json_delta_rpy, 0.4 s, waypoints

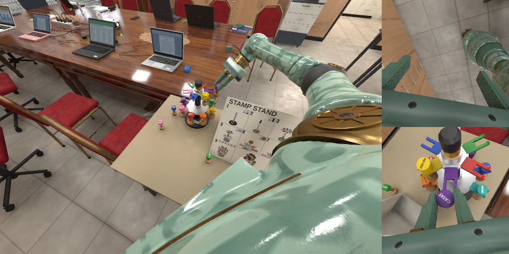R 474 -481 1025, 21 63 -75, 95 -32 0, 26. L 170 502 1313, 0 0 -100, 0 -100 0, 110. Base. Head -37 53. Camera 108 -45 1422, 49 -36 -80, -60 -80 0

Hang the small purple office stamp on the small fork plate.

{"right": {"position": {"x": 2.8, "y": 2.1, "z": -0.6}, "rotation": {"roll": 0.0, "pitch": -0.1, "yaw": 0.0}, "grip": 0.15}, "left": {"position": {"x": 0.1, "y": 0.4, "z": -0.2}}}
